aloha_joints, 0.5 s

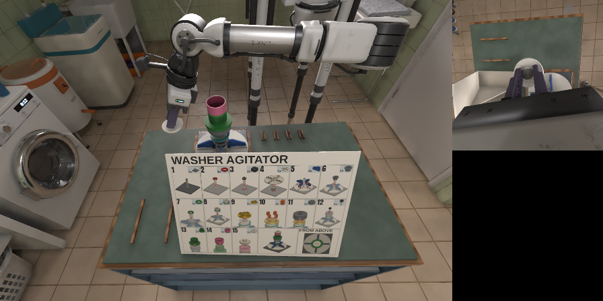R joints -8 109 82 102 77 69 -19, 588 -443 257, 8 -42 -90, -98 -19 0, 21. Torso joints 679. Base. Camera 996 -269 627, -62 -5 -78, 0 100 -7
[-0.134, 1.910, 1.427, 1.787, 1.349, 1.212, -0.328, 0.19, 0.679, 0.000, 0.000, 0.000]

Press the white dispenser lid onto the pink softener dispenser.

[-0.372, 1.904, 1.200, 2.039, 1.204, 1.310, -0.259, 0.00, 0.680, 0.000, 0.000, 0.000]
